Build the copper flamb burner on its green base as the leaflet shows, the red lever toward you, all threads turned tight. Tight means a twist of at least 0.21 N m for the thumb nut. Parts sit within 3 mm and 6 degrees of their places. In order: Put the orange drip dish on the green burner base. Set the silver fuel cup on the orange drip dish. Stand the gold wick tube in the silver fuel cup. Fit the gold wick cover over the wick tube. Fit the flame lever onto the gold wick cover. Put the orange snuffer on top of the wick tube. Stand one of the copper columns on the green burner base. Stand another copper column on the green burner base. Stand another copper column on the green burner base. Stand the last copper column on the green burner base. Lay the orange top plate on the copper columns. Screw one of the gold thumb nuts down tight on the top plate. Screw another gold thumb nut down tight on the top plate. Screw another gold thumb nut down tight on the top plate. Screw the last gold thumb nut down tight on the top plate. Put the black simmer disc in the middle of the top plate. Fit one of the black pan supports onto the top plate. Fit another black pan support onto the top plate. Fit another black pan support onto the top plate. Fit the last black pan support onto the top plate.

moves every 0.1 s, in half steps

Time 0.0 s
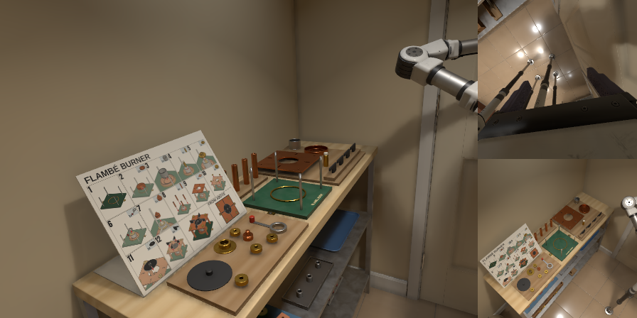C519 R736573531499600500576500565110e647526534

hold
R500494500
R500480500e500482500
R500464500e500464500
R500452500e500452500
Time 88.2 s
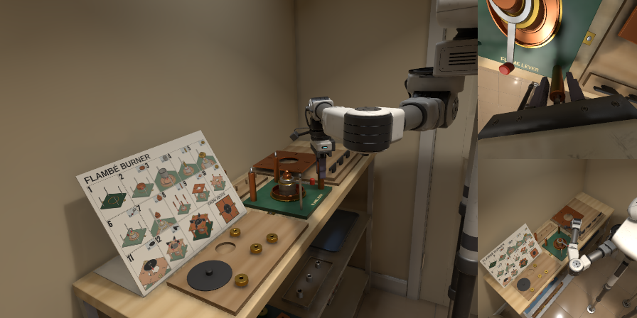C519 R558610500500600500502500600034e561549410

hold
hold
hold
hold
R502476500
R500450500500500500506
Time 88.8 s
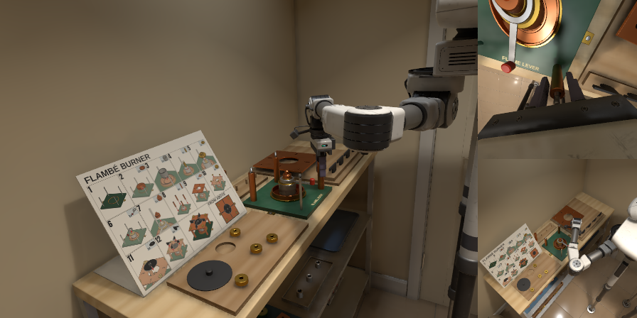C519 R559607499500600500502500600034e561548410

R498424500
R492412499500496502500
R466412500500488502500
R436422499500478504500
R407436500499470506500
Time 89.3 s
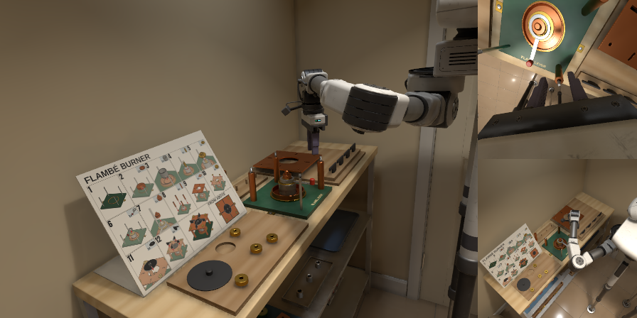C519 R550586499498600500491500600040e562537410

R394446499499466508500
R387456500499464508500
R386462498497462508500
R382468497497462510500
R379472499497462510500
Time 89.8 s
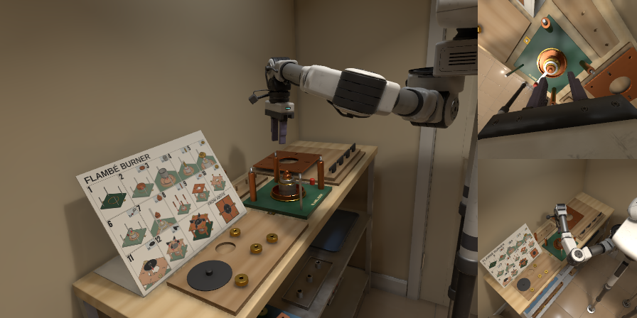C519 R521576499492600496460500592040e559530417

R380476497495460510500
R380480497495460510500
R378484497495460510500
R378490497493460507500
R380498497493460507500
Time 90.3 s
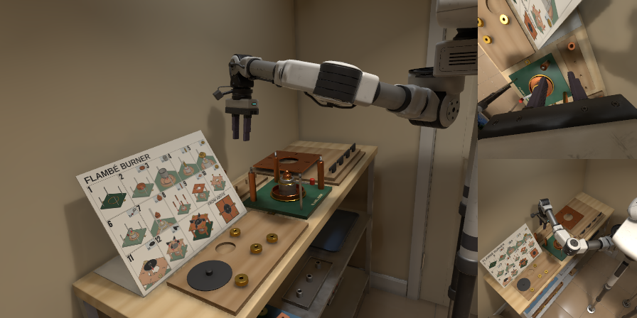C519 R490572498489599488430501572040e551526432

R388508496493464507500
R414526497495474508500
R446546498495482506500
R474574499
R492590501
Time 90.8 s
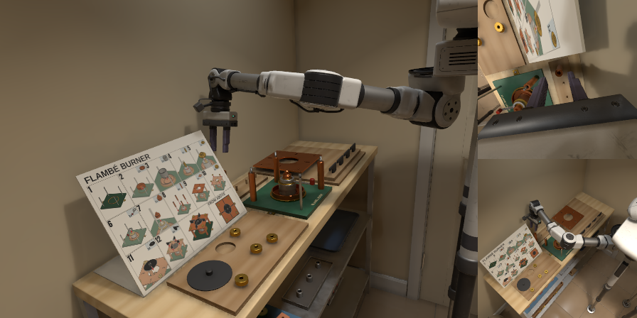C519 R475583497488598482419501558040e545530445

R498584500
R500562500
R500532500
hold
R500500500
hold
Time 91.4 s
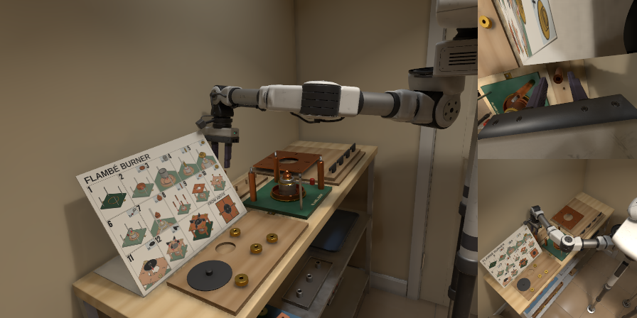C519 R475593497488598482419501559040e544536443

R500502500
R500510498
R500522498
R500538498
R500550500
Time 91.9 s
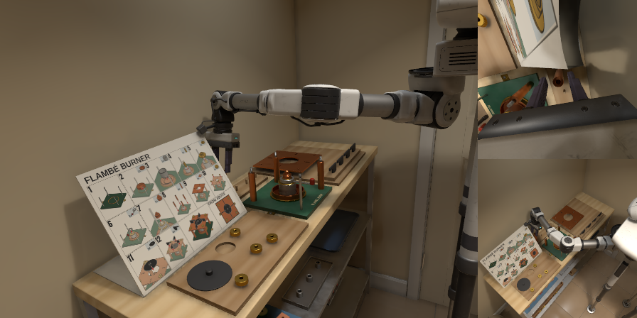C519 R475599497488598482419501559040e544538443

R500552500
R500546500
R500540500
R500532500
R500522502
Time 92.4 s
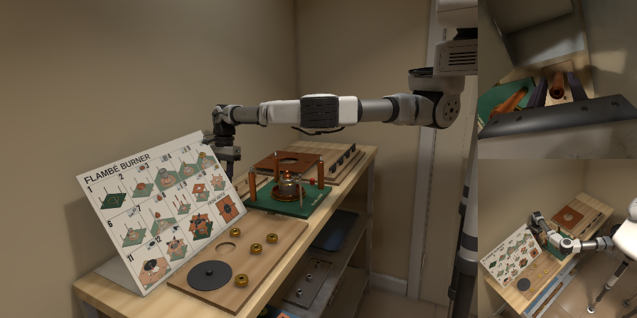C519 R475609497488598482419501559040e543543442

R500514500
R500506500
hold
R500500500500500500460
hold
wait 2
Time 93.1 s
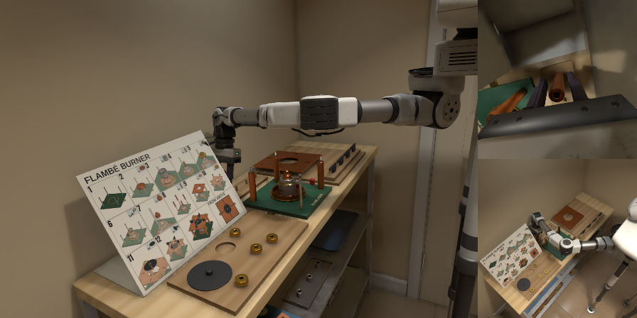C519 R475611497488598482419501559036e543544442

hold
hold
hold
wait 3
R500478500
R500454500
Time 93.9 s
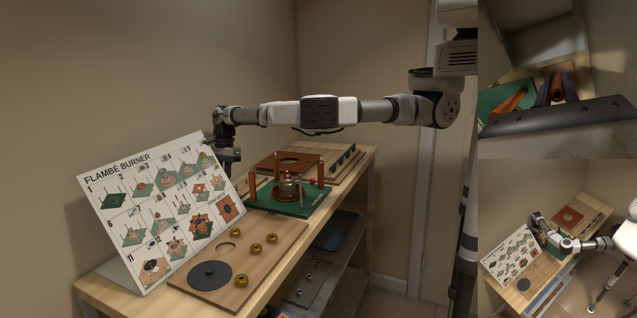C519 R475608497488598482419501559022e543544442

R500422500
R502402500
R500388500
R500388500
R502396498
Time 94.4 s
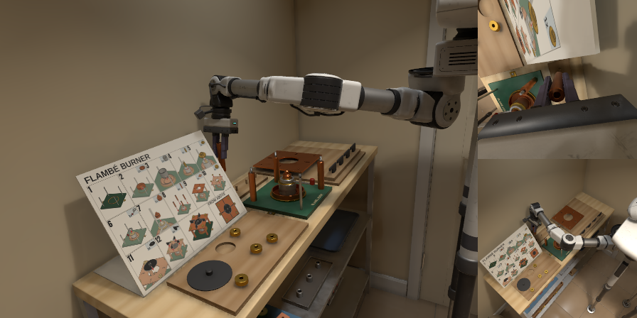C519 R475583497488598482419501559022e545532444

R511408495
R534424482
R560438464
R580454450e541476420
R590468445e548482413
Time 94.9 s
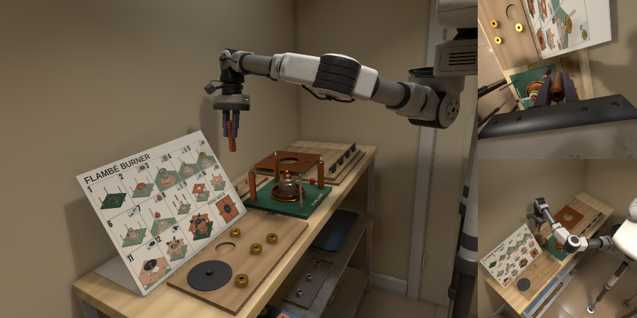C519 R488566489487598482419500559022e552522434

R597480444
R599486442
R599492442
R599496442
R599502442
